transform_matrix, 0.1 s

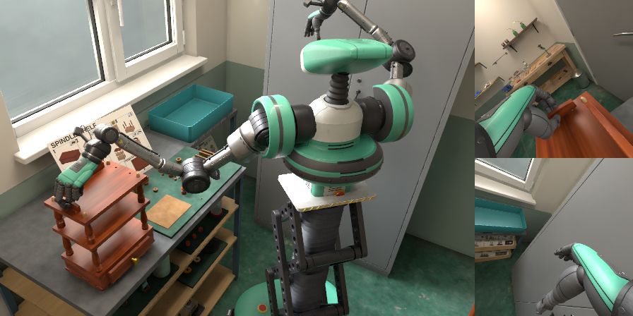R 556 -169 570, 0 0 -100, 100 0 0, 96, tips 15 -12 123, 21 106 124, 4 106 125, -13 107 122, -28 104 102. L -16 815 340, -11 19 -98, 62 -76 -22, 6, tips 17 -41 120, 22 -62 124, 4 -61 122, -10 -40 66, -22 -39 59. Base. Camera -981 619 1112, 79 -24 -57, -27 -96 3
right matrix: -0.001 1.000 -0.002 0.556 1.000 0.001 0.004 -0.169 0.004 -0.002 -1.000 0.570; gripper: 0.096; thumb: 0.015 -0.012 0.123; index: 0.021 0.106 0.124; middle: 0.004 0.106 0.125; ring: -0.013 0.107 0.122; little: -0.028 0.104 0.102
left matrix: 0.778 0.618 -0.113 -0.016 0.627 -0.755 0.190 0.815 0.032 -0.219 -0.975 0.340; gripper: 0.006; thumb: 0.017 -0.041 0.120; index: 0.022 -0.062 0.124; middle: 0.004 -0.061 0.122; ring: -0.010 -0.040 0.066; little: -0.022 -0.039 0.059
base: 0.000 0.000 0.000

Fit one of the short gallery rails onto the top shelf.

left matrix: 0.778 0.618 -0.113 -0.016 0.627 -0.755 0.190 0.815 0.032 -0.219 -0.975 0.338; gripper: 0.000; thumb: 0.018 -0.048 0.117; index: 0.022 -0.058 0.122; middle: 0.004 -0.058 0.121; little: -0.021 -0.039 0.059
